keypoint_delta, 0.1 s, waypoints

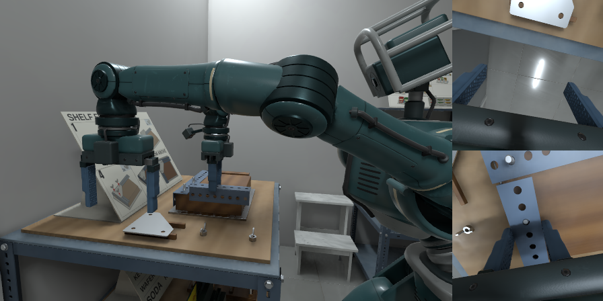R -26 193 682, 0 100 -1, 20 1 98, 40. L -185 165 454, 0 100 0, 98 0 -19, 110. Base. Camera 1133, 0 15 99, 100 -2 0

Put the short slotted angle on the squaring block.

R500506500503500511497500489 L501500500 B500500500
